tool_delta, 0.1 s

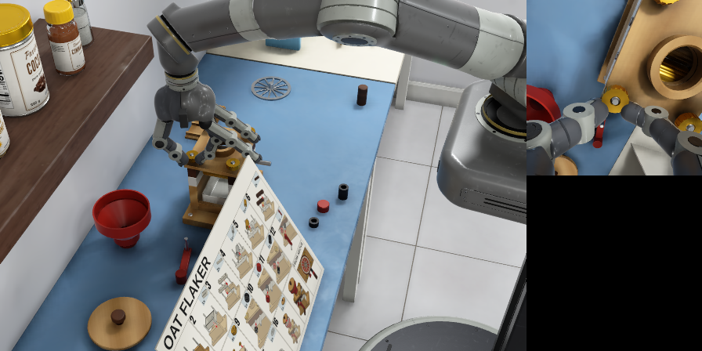R -148 931 1082, 2 100 -1, 100 -2 5, 11, tips 0 -18 174, 30 126 155, 0 16 176, -30 126 155. Base. Camera 1098, 0 67 74, 100 1 0

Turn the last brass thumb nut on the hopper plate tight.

R511499492500501500495t500499500i500500500m500500501 B500500500
